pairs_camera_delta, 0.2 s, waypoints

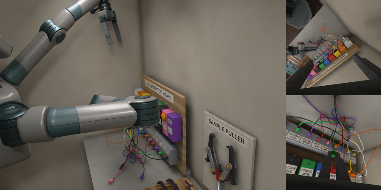R -64 163 1278, 53 48 70, -74 -15 66, 13. L -156 -304 1364, 28 94 21, 28 -29 92, 128. Base. Camera 1572, -6 -96 -28

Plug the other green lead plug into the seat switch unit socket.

R: position x=+67 y=-23 z=-17 rotation rx=+4.2 ry=+26.1 rz=+3.3 grip=-13 | L: position x=+0 y=+0 z=+0 rotation rx=-0.1 ry=-0.3 rz=-0.2 | base forward=+0 left=+0 turn_left=+0.0
